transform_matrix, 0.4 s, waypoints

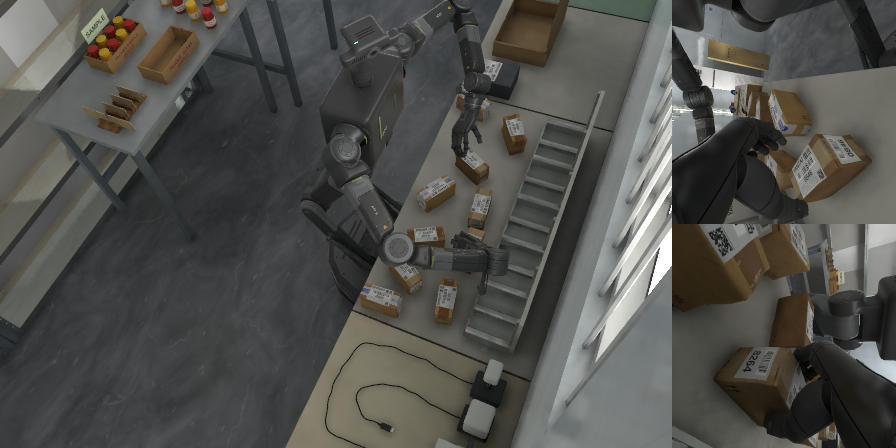R 426 -198 59, 0 58 -81, -100 -1 0, 52, tips 16 13 124, 21 80 126, 4 80 125, -12 79 122, -27 77 109. L 301 154 123, 48 -29 -83, 51 86 0, 76, tips 15 -1 125, 21 -92 126, 4 -93 125, -12 -93 122, -27 -90 109. Base. Camera 625 -1152 1888, -31 41 -86, 90 42 -12
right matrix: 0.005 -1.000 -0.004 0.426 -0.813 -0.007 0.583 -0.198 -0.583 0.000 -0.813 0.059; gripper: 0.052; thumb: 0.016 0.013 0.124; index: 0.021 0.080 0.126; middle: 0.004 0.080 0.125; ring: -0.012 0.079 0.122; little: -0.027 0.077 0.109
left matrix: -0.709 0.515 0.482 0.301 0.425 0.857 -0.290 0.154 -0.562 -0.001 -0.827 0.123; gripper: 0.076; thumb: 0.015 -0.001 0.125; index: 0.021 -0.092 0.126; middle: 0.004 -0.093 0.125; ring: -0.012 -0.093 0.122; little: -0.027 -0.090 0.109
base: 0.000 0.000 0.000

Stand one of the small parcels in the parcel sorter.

right matrix: 0.005 -1.000 -0.004 0.427 -0.813 -0.007 0.582 -0.196 -0.582 0.001 -0.813 0.096; gripper: 0.037; thumb: 0.016 0.025 0.123; index: 0.021 0.071 0.125; middle: 0.004 0.075 0.125; ring: -0.012 0.076 0.121; little: -0.027 0.075 0.109
left matrix: -0.709 0.515 0.482 0.302 0.425 0.857 -0.290 0.154 -0.562 -0.001 -0.827 0.122; index: 0.021 -0.093 0.126; ring: -0.012 -0.092 0.122; little: -0.027 -0.094 0.108
